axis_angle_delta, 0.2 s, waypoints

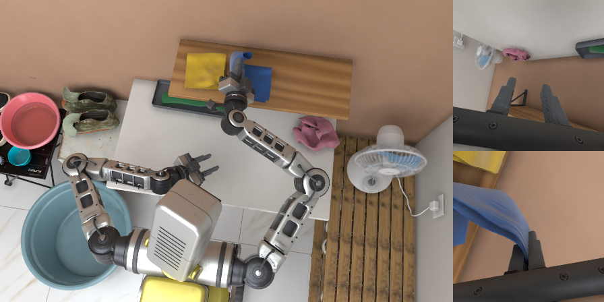R 638 -79 1246, 99 7 -11, 3 66 75, 3. L 389 -20 986, 58 -64 -50, 75 66 3, 40. Base. Camera -19 -168 2320, 32 7 -94, 16 -99 -2

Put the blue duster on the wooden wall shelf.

right position: 0.0 0.3 -0.8; rotation: 0.63 0.78 0.00 1.0; gripper: 0.4
left position: 0.0 0.0 0.0; rotation: 0.78 -0.63 -0.05 0.1
base: 0.0 0.0 0.0
